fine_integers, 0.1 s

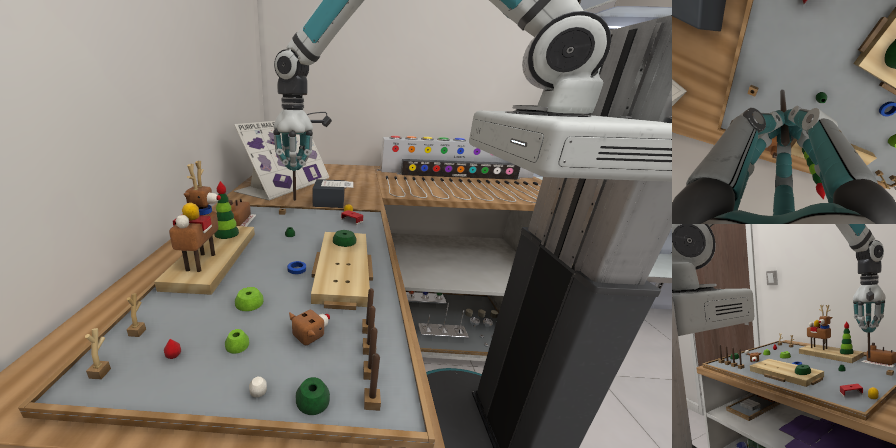R 608 -201 1058, 1 -1 -100, 48 88 0, 4, tips 0 -9 147, 10 -3 147, 6 8 147, -6 8 147, -9 -3 148. Base. Camera 444 677 1249, 4 -92 -39, -100 -6 3
60756,-20082,105799,7726,30369,-79,398,0,-937,14668,955,-310,14665,595,847,14736,-602,830,14661,-910,-307,14766,0,0,0

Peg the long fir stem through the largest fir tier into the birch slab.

57188,-15930,107038,7741,30432,-53,0,0,-92,14188,-203,30,13940,-276,-339,13919,117,-126,13982,552,185,13807,-6,0,-1
